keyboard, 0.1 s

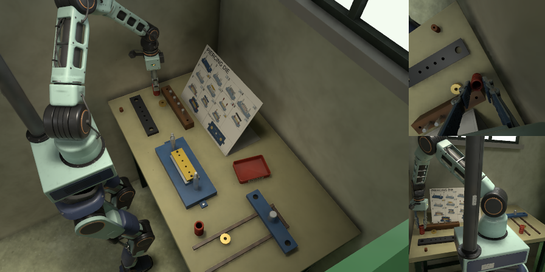R -211 1031 1072, 0 100 0, -23 0 97, 33. Base. Camera 1099, 1 80 60, 100 -2 0

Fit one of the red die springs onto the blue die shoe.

> r9 s6 q1 x32
